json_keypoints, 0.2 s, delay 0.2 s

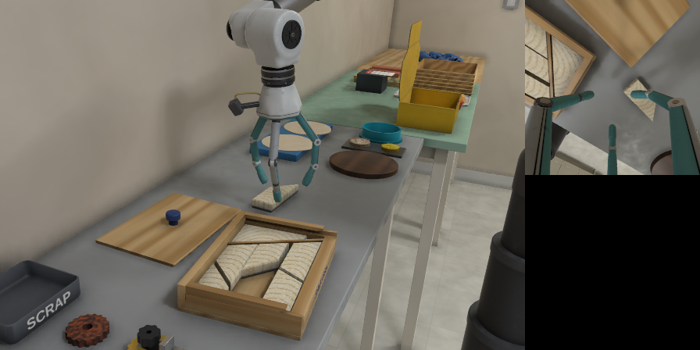R 446 -30 75, -6 -10 -99, 23 -97 8, 82, tips 0 -47 199, 41 23 199, -41 23 200. Base. Camera 97 818 463, 39 -84 -37, -90 -43 4
{"arm": {"points": [452.3, -18.4, 194.7, 434.0, 19.1, 71.2, 457.2, -79.5, 79.7], "thumb": [0.0, -47.2, 199.2], "index": [40.9, 23.4, 199.5], "middle": [-41.0, 23.4, 199.7]}, "base": [0.0, 0.0, 0.000]}

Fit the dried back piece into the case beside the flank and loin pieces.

{"arm": {"points": [478.5, -100.6, 171.4, 455.9, -55.5, 51.2, 501.8, -146.4, 51.6], "thumb": [0.0, -47.5, 199.3], "index": [41.3, 23.6, 199.5], "middle": [-41.2, 23.9, 199.7]}, "base": [0.0, 0.1, 0.000]}
